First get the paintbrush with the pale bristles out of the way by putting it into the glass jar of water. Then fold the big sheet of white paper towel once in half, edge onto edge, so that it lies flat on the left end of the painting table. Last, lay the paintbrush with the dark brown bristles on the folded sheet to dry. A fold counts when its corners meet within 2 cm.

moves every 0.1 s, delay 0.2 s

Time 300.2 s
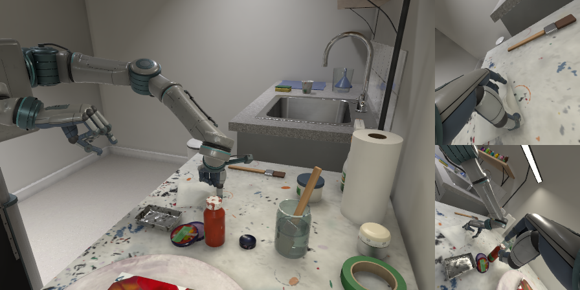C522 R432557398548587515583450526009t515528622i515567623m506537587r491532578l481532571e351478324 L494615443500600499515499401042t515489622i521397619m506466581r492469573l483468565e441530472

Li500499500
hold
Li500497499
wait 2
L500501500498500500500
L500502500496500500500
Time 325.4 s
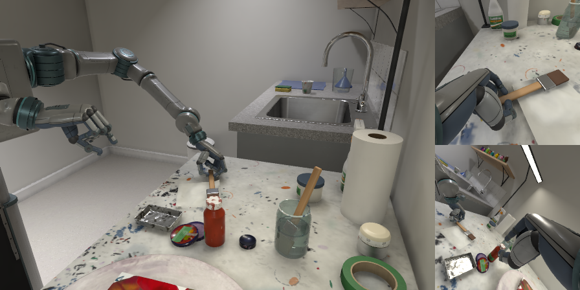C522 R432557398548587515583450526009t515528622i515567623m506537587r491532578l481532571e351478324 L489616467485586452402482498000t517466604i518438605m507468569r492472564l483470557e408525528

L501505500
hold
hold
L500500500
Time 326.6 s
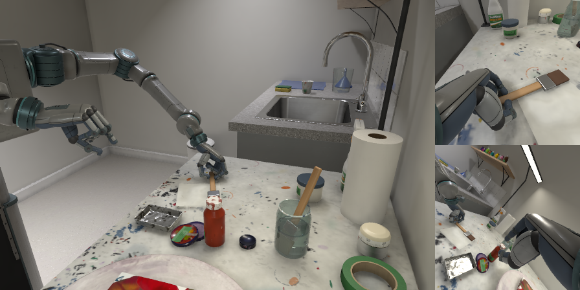C522 R432557398548587515583450526009t515528622i515567623m506537587r491532578l481532571e351478324 L489618467485586452402482498000t517466604i518438605m507468569r492472564l483470557e409525527

L496490500
L493490499499501499500
L490492499
L491495499
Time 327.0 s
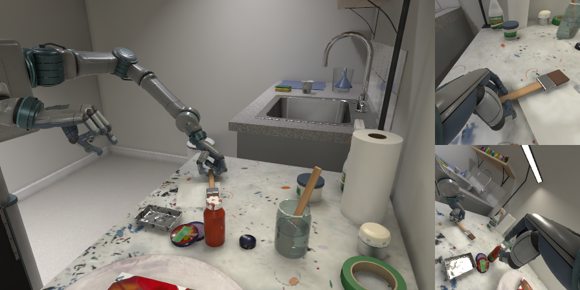C522 R432557398548587515583450526009t515528622i515567623m506537587r491532578l481532571e351478324 L489615467485586452402482498000t517466604i518438605m507468569r492472564l483470557e407525529

L493498500
L496499500
hold
hold
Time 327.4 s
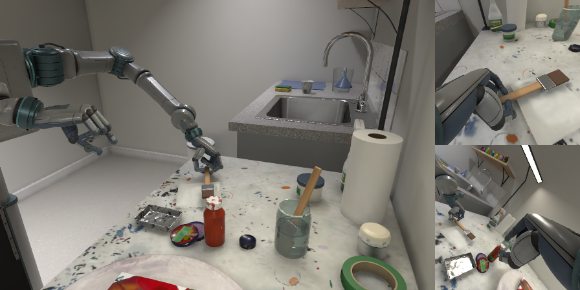C522 R432557398548587515583450526009t515528622i515567623m506537587r491532578l481532571e351478324 L485613467485586451402483499000t517466604i518438605m507468569r492472564l483470557e404524531

hold
L501501500
L501502500
L502503499
L503504499
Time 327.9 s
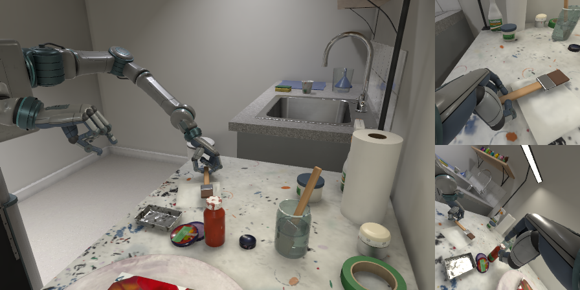C522 R432557398548587515583450526009t515528622i515567623m506537587r491532578l481532571e351478324 L485613467485586451402482499000t517466604i518438605m507468569r492472564l483470557e404524531

L504504500501500501500
L504504500
L504503499
L503504499
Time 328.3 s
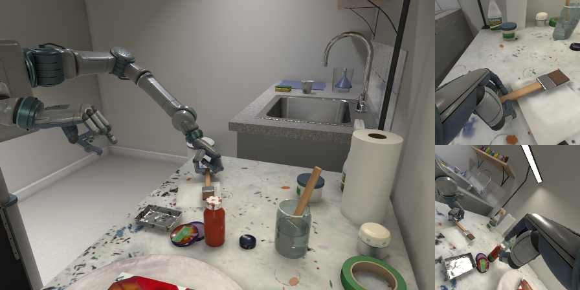C522 R432557398548587515583450526009t515528622i515567623m506537587r491532578l481532571e351478324 L486615467485586452402482499000t517466604i518438605m507468569r492472564l483470557e405524530

L502504500
L501504501
L501505500
L501505500
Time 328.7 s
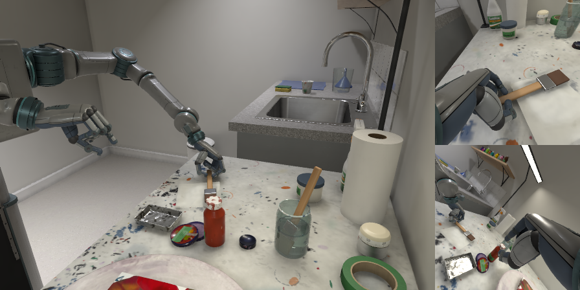C522 R432557398548587515583450526009t515528622i515567623m506537587r491532578l481532571e351478324 L487616467484586452402482499000t517466604i518438605m507468569r492472564l483470557e407525529

L501504500
L501503500
Lt500495496i501508496
L500500500
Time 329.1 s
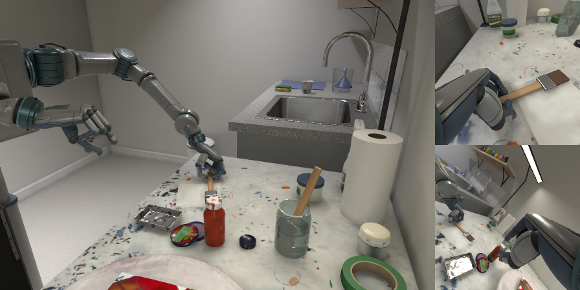C522 R432557398548587515583450526009t515528622i515567623m506537587r491532578l481532571e351478324 L488618467485586452402482499000t517466604i518438605m507468569r492472564l483470557e409525528

hold
L500500500
hold
hold
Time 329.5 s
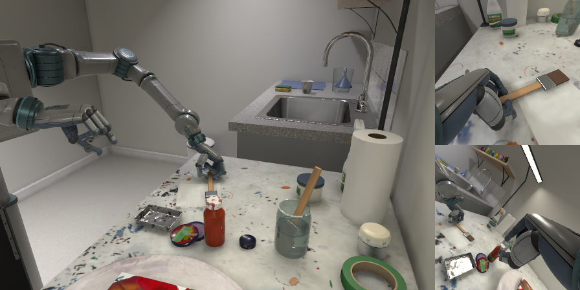C522 R432557398548587515583450526009t515528622i515567623m506537587r491532578l481532571e351478324 L488618467485586452402482498000t517466604i518439605m507468569r492472564l483470557e409525528

hold
Lt500497498i501504498r500500499
Lt500500499i500500501r500500499l501500500
Lt500502500i500498500r499500500l499500500
Lt500505501i499496500r499500500l500500501
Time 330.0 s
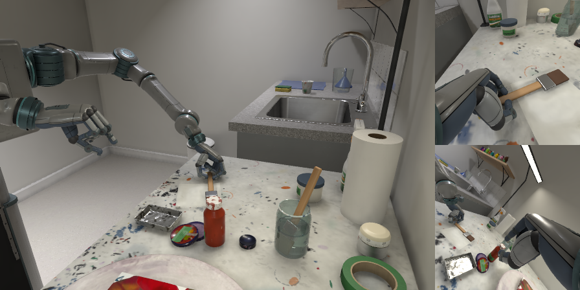C522 R432557398548587515583450526009t515528622i515567623m506537587r491532578l481532571e351478324 L488618467485586452402482498000t517466604i518439605m507468569r492472564l483470557e409525528

Lt498510500i499490500m500500505r500500503l500500502
Lt500508500i499492500m500498509r500499506l500499505
Lm500498509l500499510
Lm500497509l500499507
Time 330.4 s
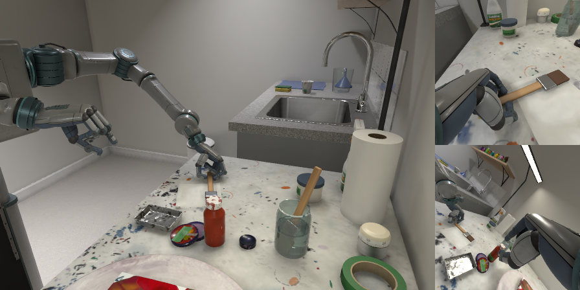C522 R432557398548587515583450526009t515528622i515567623m506537587r491532578l481532571e351478324 L488618467485586452402482498006t517472605i518433605m507468570r492472565l482470557e409525528

Lm500498508r500499503
Lr500499503l501499502
Lm500499504r500499503l501499502
Lr500499503l500499502
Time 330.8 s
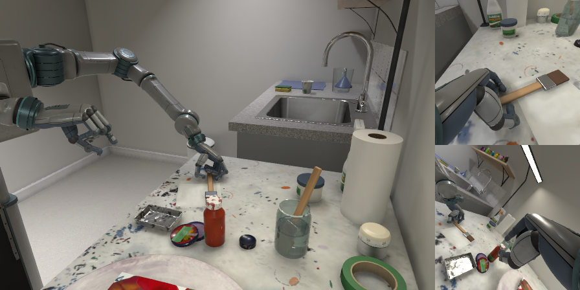C522 R432557398548587515583450526009t515528622i515567623m506537587r491532578l481532571e351478324 L488618467485586452402482499014t518476604i517429605m507465582r492470572l482469565e409525528

L500499500i499499501r500499503l500499502
L500497500r500499503l500499502
L500493500l500500504
L499487501i500501500l500500503
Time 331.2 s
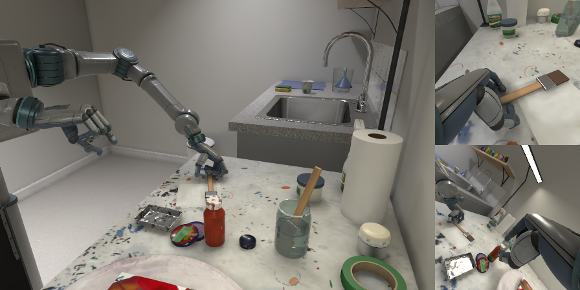C522 R432557398548587515583450526009t515528622i515567623m506537587r491532578l481532571e351478324 L488618467485586452402482498015t518476604i517428605m507464586r492469576l482468568e408525528

L497481504
L494474509
L490467514
L486463519
